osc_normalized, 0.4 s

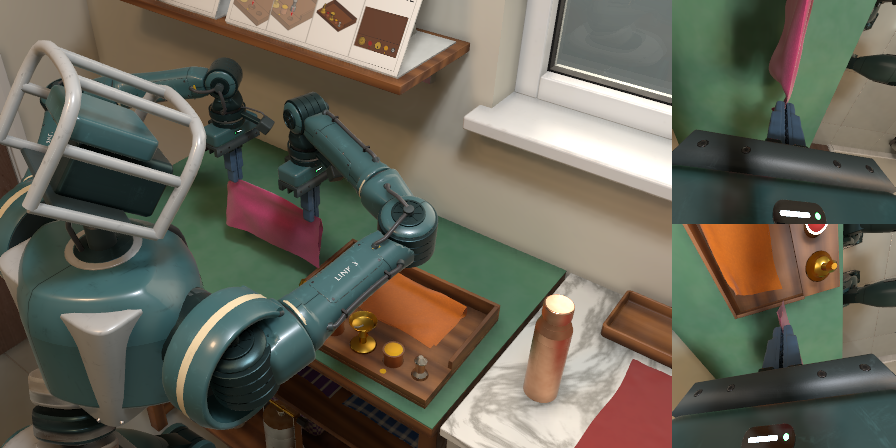R 450 4 178, 0 0 -100, -100 3 0, 2. L 452 206 183, 0 0 -100, -100 3 0, 2. Base. Camera -368 -743 983, 61 51 -60, 63 -77 -2

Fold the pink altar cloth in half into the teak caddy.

[-0.045, -0.513, 0.007, -0.003, 0.001, 0.025, 0.98, -0.059, -0.511, 0.010, 0.001, -0.002, 0.019, 1.00, 0.000, 0.000, 0.000]
